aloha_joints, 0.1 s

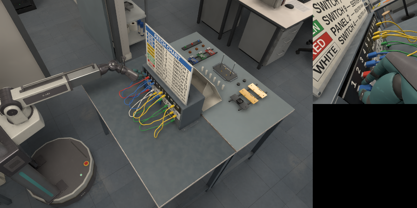R joints 18 88 182 -55 -42 144, 826 -356 213, 88 -22 -43, -30 -95 -13, 0, tips 13 46 120, 15 68 123, 7 33 70, -8 29 64, -17 31 56. Torso joints 704. Base. Camera 29 -1194 1400, 44 40 -80, 67 -74 0
[0.312, 1.531, 0.182, -0.952, -0.737, 2.511, 0.00, 0.013, 0.046, 0.120, 0.015, 0.068, 0.123, 0.007, 0.033, 0.070, -0.008, 0.029, 0.064, -0.017, 0.031, 0.056, 0.704, 0.000, 0.000, 0.000]

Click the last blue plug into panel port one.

[0.315, 1.529, 0.187, -0.943, -0.726, 2.501, 0.01, 0.023, 0.083, 0.093, 0.025, 0.019, 0.099, 0.007, 0.032, 0.070, -0.008, 0.029, 0.063, -0.017, 0.031, 0.057, 0.704, 0.000, 0.000, 0.000]
